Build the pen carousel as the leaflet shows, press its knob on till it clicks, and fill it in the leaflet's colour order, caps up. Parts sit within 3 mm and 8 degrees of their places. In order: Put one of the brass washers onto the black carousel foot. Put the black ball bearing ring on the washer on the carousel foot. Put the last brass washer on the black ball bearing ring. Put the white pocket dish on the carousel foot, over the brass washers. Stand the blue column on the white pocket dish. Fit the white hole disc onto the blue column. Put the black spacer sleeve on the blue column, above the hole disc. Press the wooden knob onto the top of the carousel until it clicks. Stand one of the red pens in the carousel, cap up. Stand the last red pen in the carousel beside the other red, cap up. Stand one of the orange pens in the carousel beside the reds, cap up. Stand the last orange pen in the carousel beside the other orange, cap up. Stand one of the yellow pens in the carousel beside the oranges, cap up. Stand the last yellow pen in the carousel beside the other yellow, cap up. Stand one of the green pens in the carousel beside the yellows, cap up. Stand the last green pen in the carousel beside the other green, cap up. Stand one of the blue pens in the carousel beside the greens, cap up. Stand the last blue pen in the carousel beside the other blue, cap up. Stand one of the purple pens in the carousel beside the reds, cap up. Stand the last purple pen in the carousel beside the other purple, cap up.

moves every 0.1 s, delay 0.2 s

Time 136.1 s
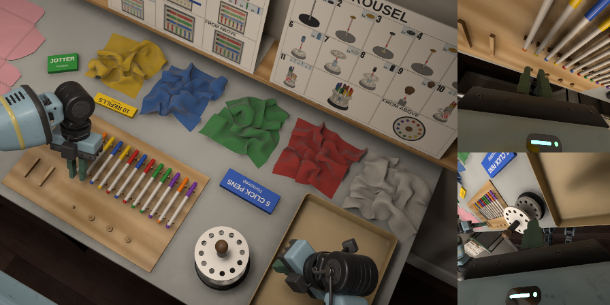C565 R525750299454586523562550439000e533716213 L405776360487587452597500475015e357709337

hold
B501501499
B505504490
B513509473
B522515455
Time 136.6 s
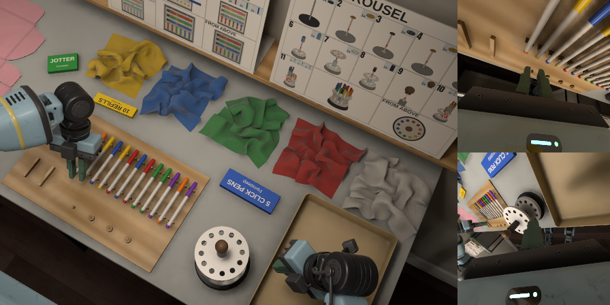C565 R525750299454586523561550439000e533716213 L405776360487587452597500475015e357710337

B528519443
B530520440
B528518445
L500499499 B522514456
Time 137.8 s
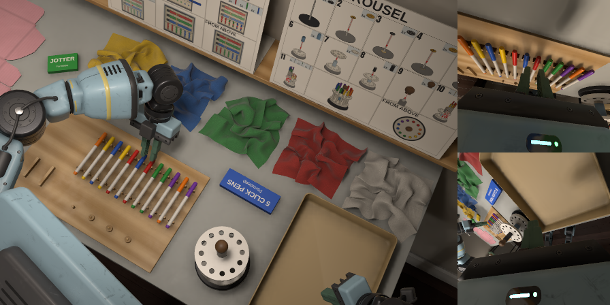C565 R549750285461586534544550425000e535716199 L448776374476587457587500452015e396710364

L502506499
L504513499
L504517500499501500500
L503516500
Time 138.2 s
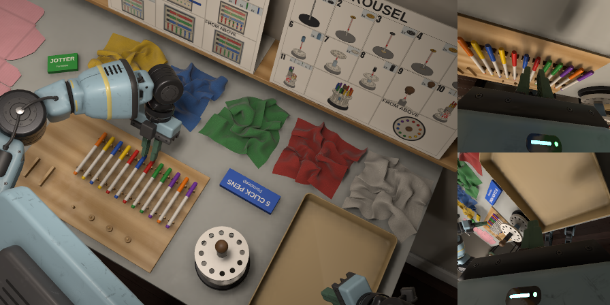C565 R549750285461586534544550425000e535716199 L449777375476587457588500452015e396710364

L501514499
L500510500
L500506500
hold
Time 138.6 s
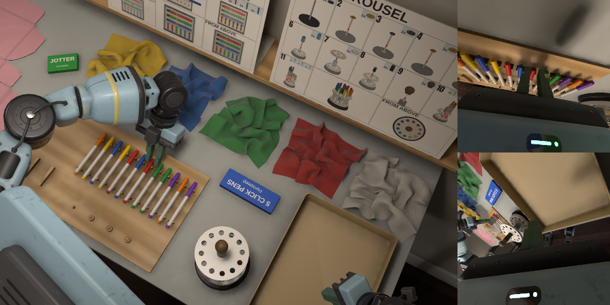C565 R549750285461586534544550425000e535716200 L450784374475586456587500451015e399714364

hold
L500500500500500500485
hold
hold
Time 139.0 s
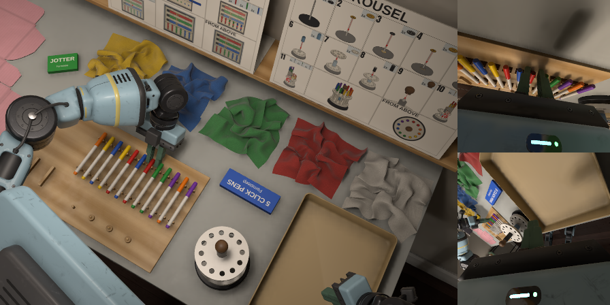C565 R549750285461586534544550425000e535716200 L450786374475586456587500451015e399715364

hold
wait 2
L501493500
L502485499501501499500
L507479493505507496500
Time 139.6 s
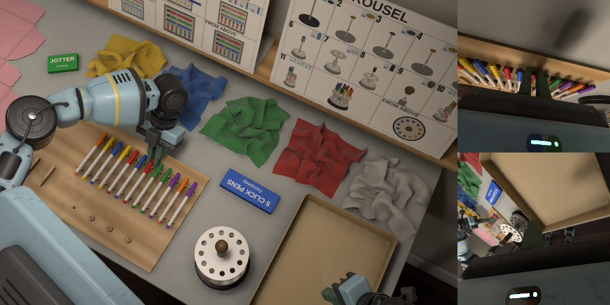C565 R549750285461586534544550425000e535716200 L450786374475586456587500451010e399715364

Re500500500 L512477487510513494500e493476499
L517475483513518491500e494474498
L519475480513520489500e493474497
L520476479512521487500
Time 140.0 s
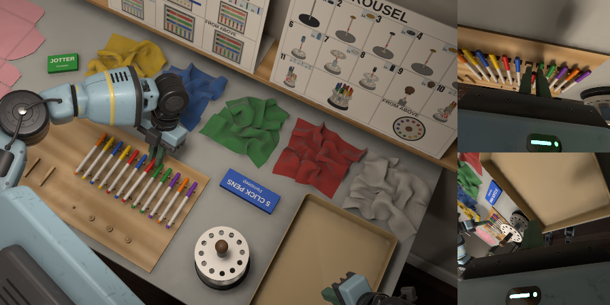C565 R549750285461586534544550425000e535716200 L453778372476591466582500442010e397709364

L521476479511521485500
L522476479510521484500
L521476479509521484500
L521476479508521484500
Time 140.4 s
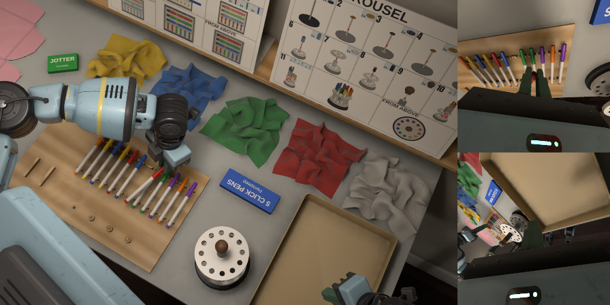C565 R549750285461586534544550425000e535717200 L462767363487599490560500420010e393699363

L521476479506521483500e491491499
L522476478505521482500e490492499
L522476478503521482500e489495500
L521476477502521482500
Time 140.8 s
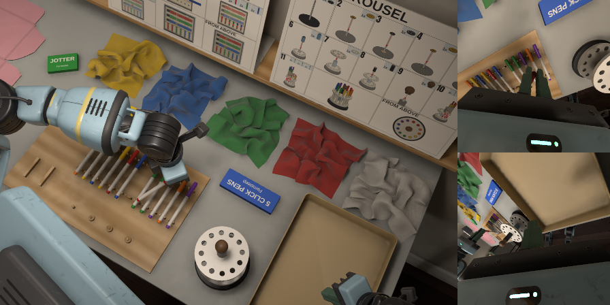C565 R549750285461586534544550425000e535717200 L471756353511599504532500405010e390695362

L521476478501521482500
L521476478499521482500
L522476477497521481500
L521476477496521481500
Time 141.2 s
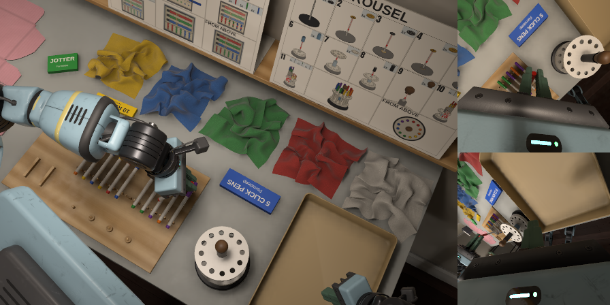C565 R549750285461586534544550425000e535717200 L480746344538592500500500400010e385694363

L521476477495521482500e498510503
L521475477493521483500e502512503
L522476476491521483500e508516503
L525483473490521484500e517519502
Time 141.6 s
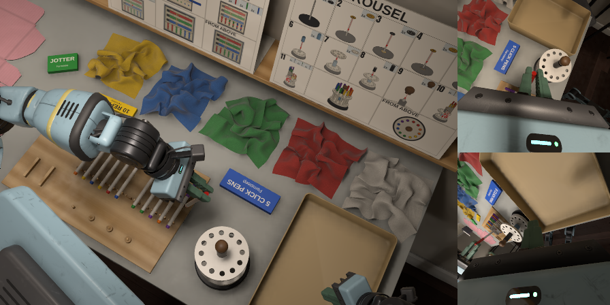C565 R549750285461586534544550425000e535716200 L490735334559578481469500405010e383698364

L527490470490520485500
L525498471491516488500
L520502477493512491500
L511503487
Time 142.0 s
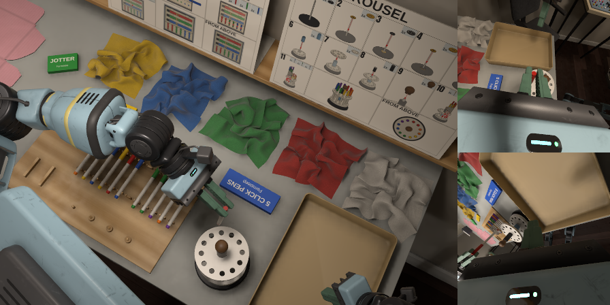C565 R549750285461586534544550425000e535717200 L500727323565559452441499419010e390706365

L504501496499502498500
L500500499
L499501500
hold
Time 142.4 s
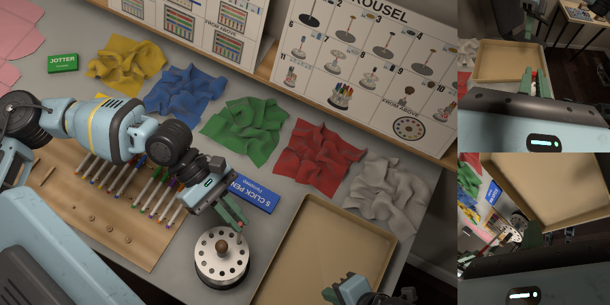C565 R549750285461586534544550425000e535717200 L506728316564550442433500426010e397712364

hold
hold
L501502500
L501505501
L501508501
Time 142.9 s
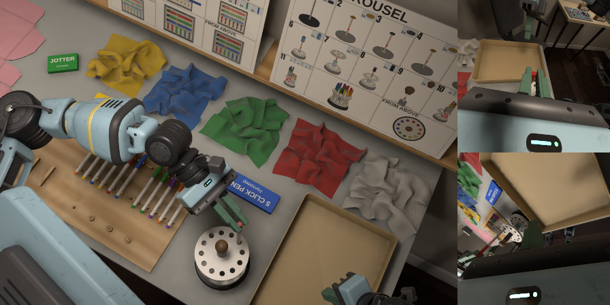C565 R549750285461586534544550425000e535717200 L506728316564550442433500426010e397713364

L500512500
L500521500e498508501
L500530500e497510501
L500532500
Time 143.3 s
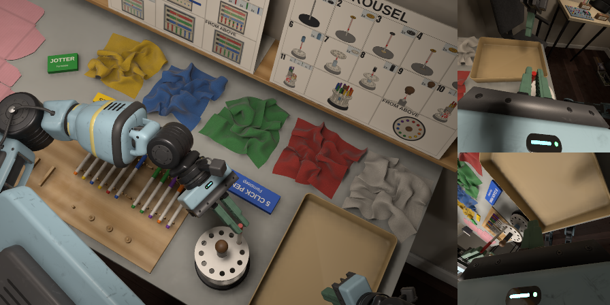C565 R549750285461586534544550425000e535717200 L506733316564550442433500426010e397714365

L500530500
L500523500
L500513500
L500505500
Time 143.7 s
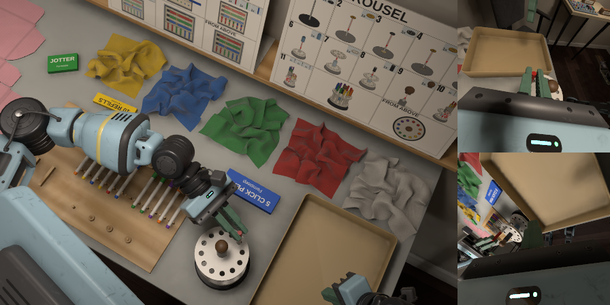C565 R549750285461586534544550425000e535716199 L506746317564550442433500426010e396720365

hold
hold
L500502500
L500504500500500500510
L500503500500500500504
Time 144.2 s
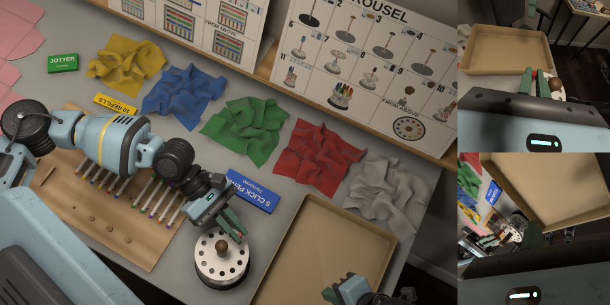C565 R549750285461586534544550425000e535716200 L506748317564550442433500426010e396722365

hold
hold
hold
hold
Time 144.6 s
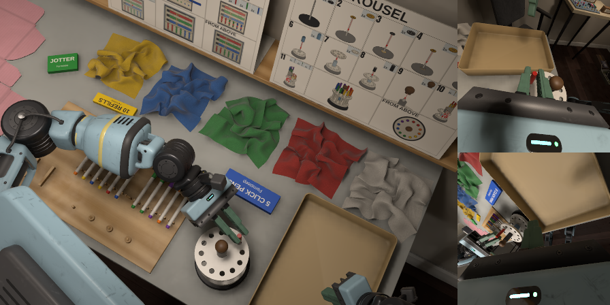C565 R549750285461586534544550425000e535716200 L506749317564550442433500426014e396722365

hold
L499493501
L496486504500499501500
L490488511503494504500
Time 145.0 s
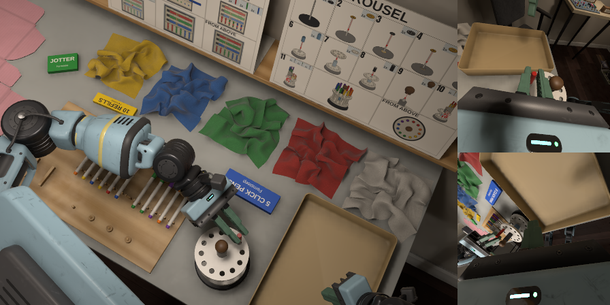C565 R549750285461586534544550425000e535716200 L506749317564550442433500426014e396722365

L483496518507488508500e482471503
L477504524509483512500e478464502
L473510527510480515500
L473514528509479516500
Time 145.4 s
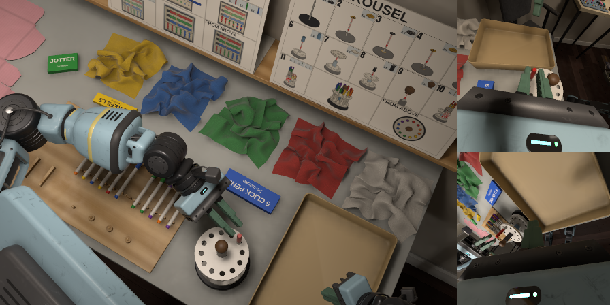C565 R549750285461586534544550425000e535717200 L502745321566557450440500420014e391715366

L473514528508479517500
L473513528507479518500
L472513528505478518500e494484497
L472514528503478519500e497485497
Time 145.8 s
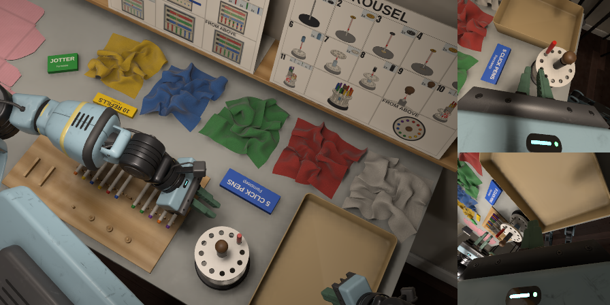C565 R549750285461586534544550425000e535716200 L490750333561576478466500406014e383704365

L472513528502479519500e501489497
L472513528501479519500e503493498
L472513527499479519500e504494498
L472513526498479519500
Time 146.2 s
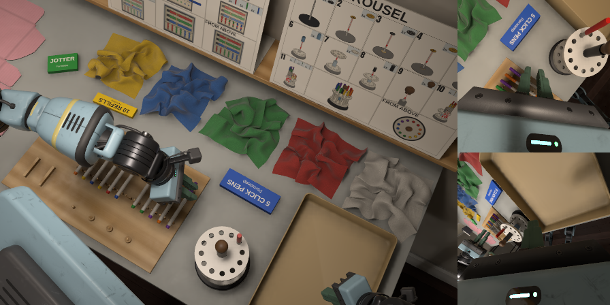C565 R549750285461586534544550425000e535717200 L478756345542591499498500400014e381698364

L472513526496479519500
L472513527495479518500
L472513527493479518500
L472513526492479517500e505505501
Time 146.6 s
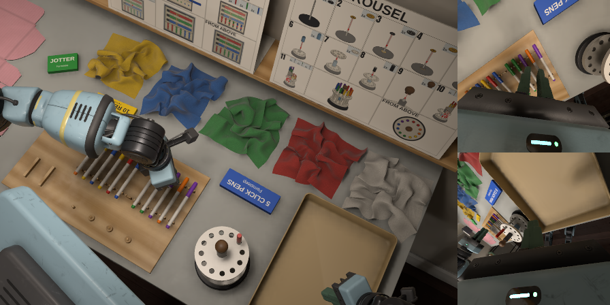C565 R549750285461586534544550425000e535717200 L466762356514599504530500404014e383697364

L472513525491479516500e505505501
L473512525490479515500e504509502
L473513525488479515500e505512502
L474515525487479513500e507513502
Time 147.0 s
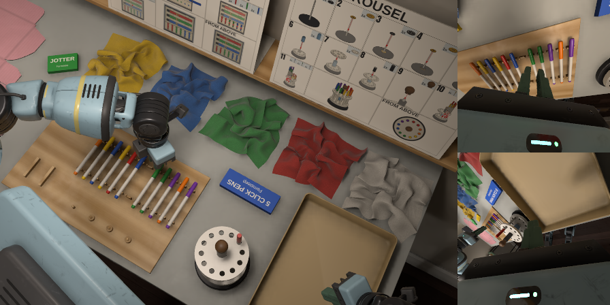C565 R549750285461586534544550425000e535716200 L453767368489599492558500419014e384699364

L476518522487480512500e509516502
L482519516489483510500e508520502
L489518510491487507500e509518501
L495512505495493503500
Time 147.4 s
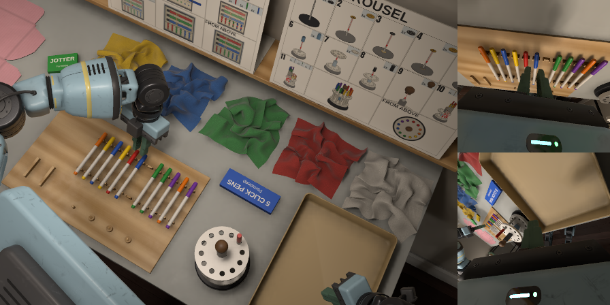C565 R549750285461586534544550425000e535717200 L442774378476591467581500441014e387705365

hold
L500499500500500500500
hold
hold
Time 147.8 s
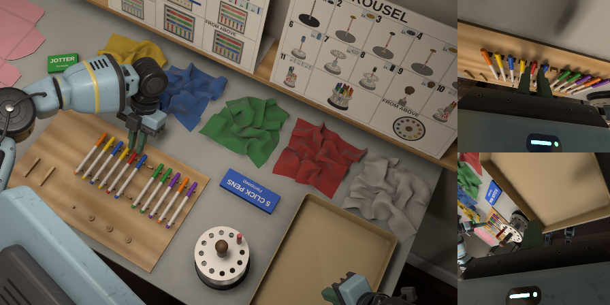C565 R549750285461586534544550425000e535717200 L439779381476587456587500451014e389710366

L500506499
L500512498
L500512499
L500509500
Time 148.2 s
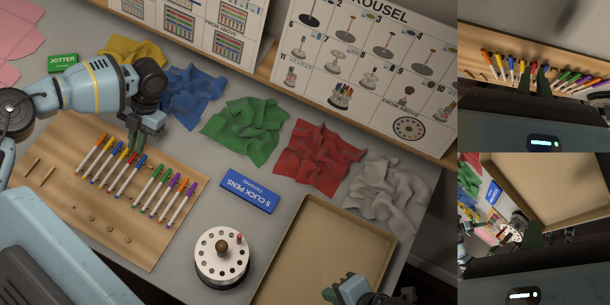C565 R549750285461586534544550425000e535717200 L439780381476587456587500451014e390711366

L500508500
L500507500
L500504500
hold
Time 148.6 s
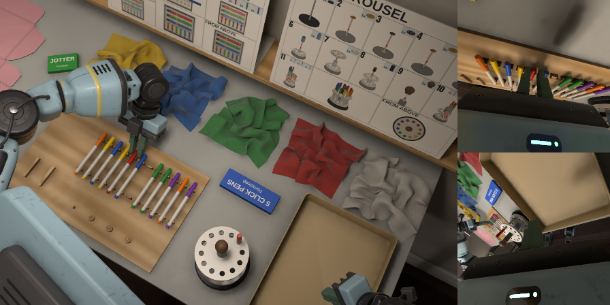C565 R549750285461586534544550425000e535717200 L439784380476587456587500451014e390713366

hold
L500500500500501500486
hold
L500500500500500500500
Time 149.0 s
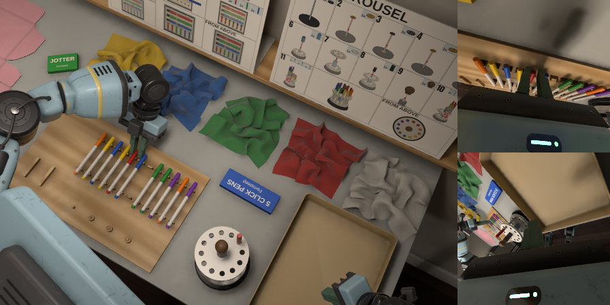C565 R549750285461586534544550425000e535717200 L439785380476587456587500451014e390714366

hold
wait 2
L500493500
L502486498501501499500
L508479492506506496500
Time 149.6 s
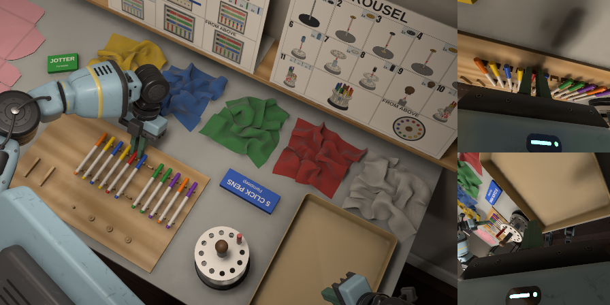C565 R549750285461586534544550425000e535717200 L438785380475587457587500451010e390714366

L516475485511511493500e490475498
L522473480514515490500
L525473477514518488500
L526474476514519486500
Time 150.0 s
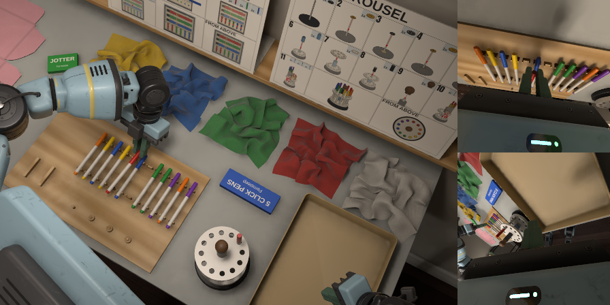C565 R549750285461586534544550425000e535716200 L443776376478593470581500441010e387707366

L527474476514518485500
L527474476512518484500e493483496
L527473475511518483500e493484496
L527473475510519482500e492488497
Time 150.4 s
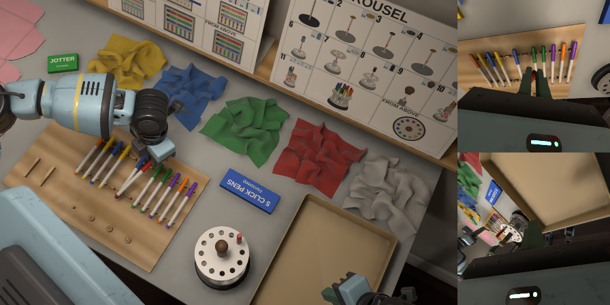C565 R549750285461586534544550425000e535716200 L455764365493600495562500421010e384699364

L527473475509519481500
L527474475507518481500e492502501
L528474475506518480500e493506502
L527474475504518480500
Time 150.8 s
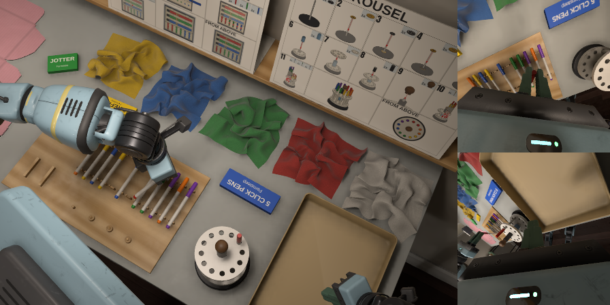C565 R549750285461586534544550425000e535716200 L467752354521597509537500407010e381693363

L527473474503519480500
L527473474502519479500
L527474474501519479500
L527473474499518479500e497506502
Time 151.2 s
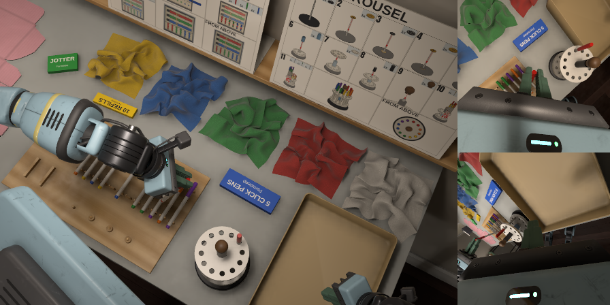C565 R549750285461586534544550425000e535717200 L479740343551586505510500401010e378695363

L528475473497518479500e501507502
L530481470496518480500e509509502
L532489468495517482500e518512502
L528497472496513486500e518511502
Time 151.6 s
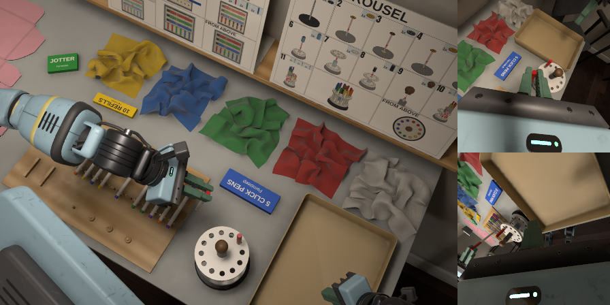C565 R549750285461586534544550425000e535716200 L491729332574566487483500401010e378697364

L522503478496509490500
L512504488
hold
hold
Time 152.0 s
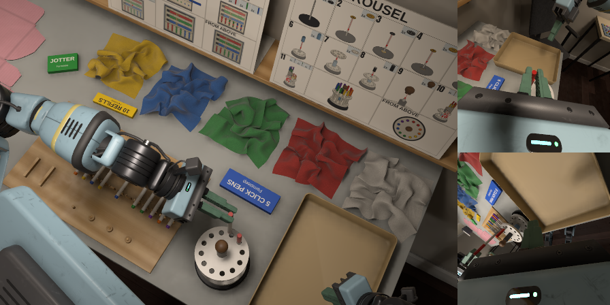C565 R549750285461586534544550425000e535716200 L502728321581550471466500406010e385702365

L500500500500500500500
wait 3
L500501500
L500503499
L500507499
L500512500
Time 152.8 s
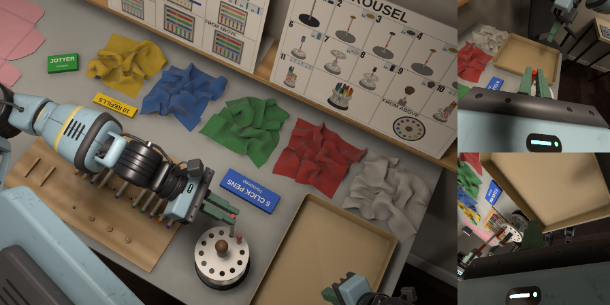C565 R549750285461586534544550425000e535716200 L502728321581550471466500406010e386703365

L500522500
L500531500
L500533500e503511501
L500530500
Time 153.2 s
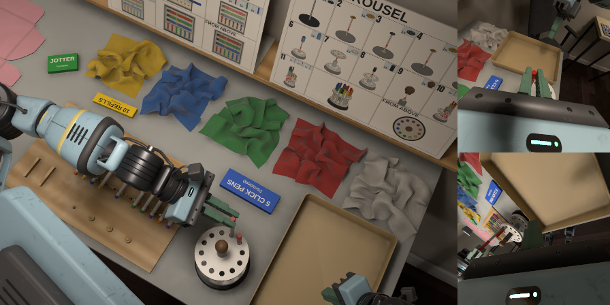C565 R549750285461586534544550425000e535716200 L502734321581550471466500406010e387705365

L500521500
L500513500
L500506500
hold
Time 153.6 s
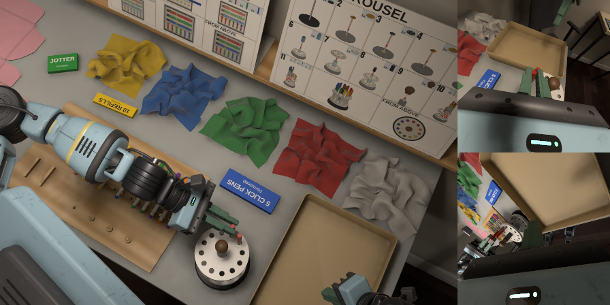C565 R549750285461586534544550425000e535717200 L503747321581550471466500406010e388710366

hold
L500502500
L500504500500500500510
L500503500500500500504
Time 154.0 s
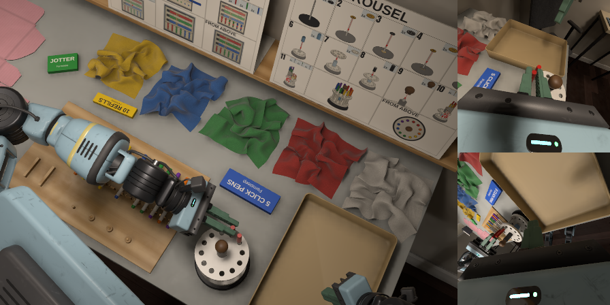C565 R549750285461586534544550425000e535716200 L503748321581550471466500406010e388711366

L500501500
hold
hold
hold
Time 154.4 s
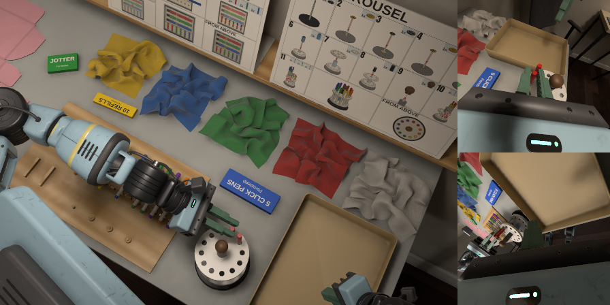C565 R549750285461586534544550425000e535716200 L503749321581550471466500406014e388712366

hold
L500499500
L498492501
L496487502500499501500
L493490507502495506500
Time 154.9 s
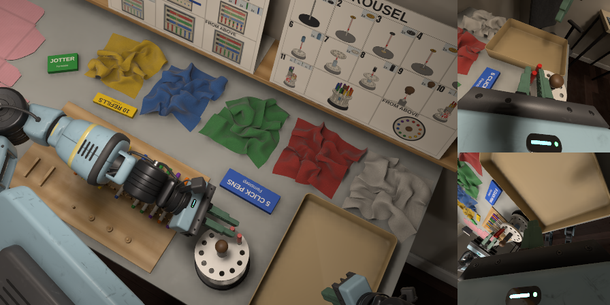C565 R549750285461586534544550425000e535716200 L503749321581550471466500406014e388712366

L491497512504490511500
L489506516504486515500
L488513519504483519500e509483496
L487516520503481520500e513483495
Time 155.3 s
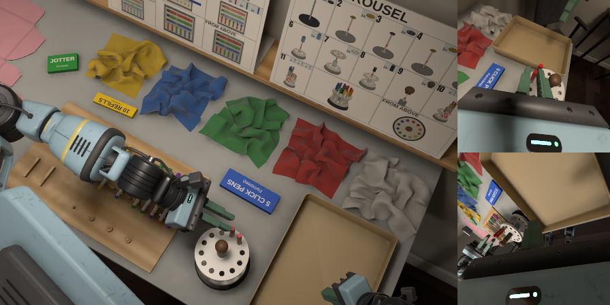C565 R549750285461586534544550425000e535716200 L500746324579558478473500404014e386707366

L487516520502481521500e517485494
L487517520501482521500e517486494
L487517520499482521500
L487516519498481521500
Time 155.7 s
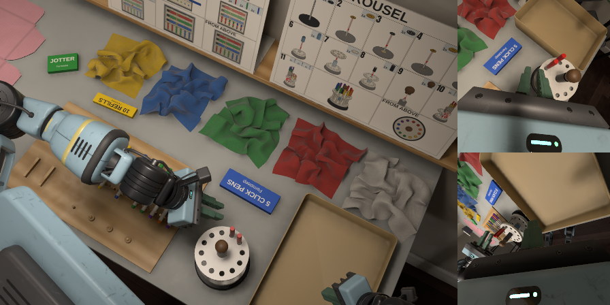C565 R549750285461586534544550425000e535716200 L494752332562579499500499400014e391701364

L486516519497481520500
L486516519495482520500
L486517519493482520500
L487517518492482519500
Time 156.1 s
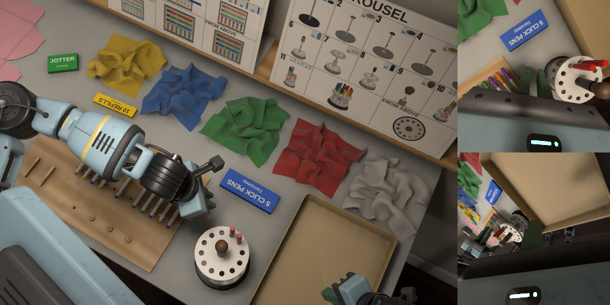C565 R549750285461586534544550425000e535717200 L488759340533594509528500404014e399698361

L487516518491482518500
L487516517490482517500e514509497
L487515518488481517500e513511497
L487516518487481516500e512516498
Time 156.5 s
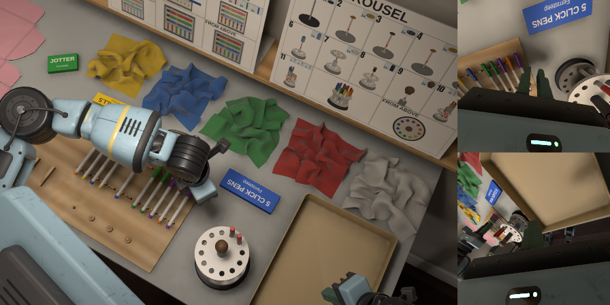C565 R549750285461586534544550425000e535717200 L482766348503600502553500415014e406701360

L487516518486482515500e512519498
L488515517486482513500
L488515516485483512500
L490512513487486509500
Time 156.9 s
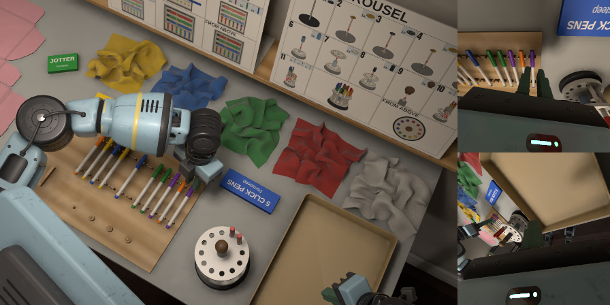C565 R549750285461586534544550425000e535716200 L476773356482596479574499433014e411707359

L493508510491490506500
L497504505496495503500
hold
hold
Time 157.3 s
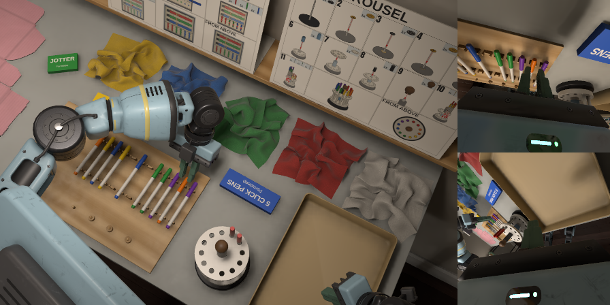C565 R549750285461586534544550425000e535716200 L472778362476587457587499451014e415716358

hold
hold
L500507499500501500500
L500514498
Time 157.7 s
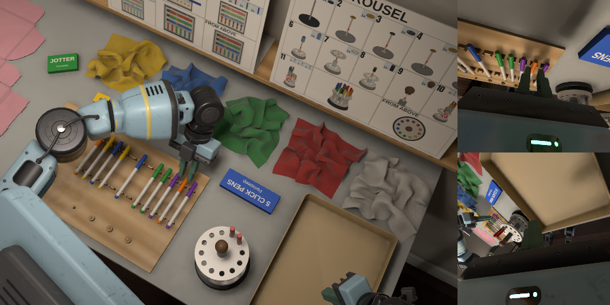C565 R549750285461586534544550425000e535716200 L472778362476587456588500452014e415716358

L501514498
L501509500
L500507500
L499507500
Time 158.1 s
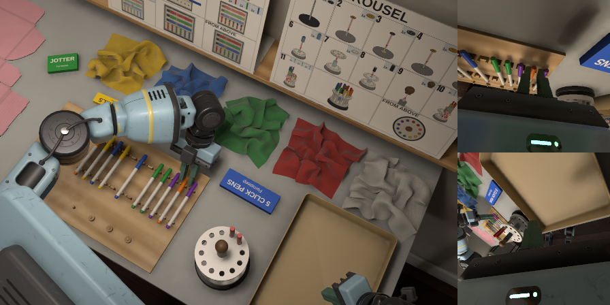C565 R549750285461586534544550425000e535717200 L472783361476587456587500451014e416719357

hold
L500501501
L500500500500500500486
L500500500
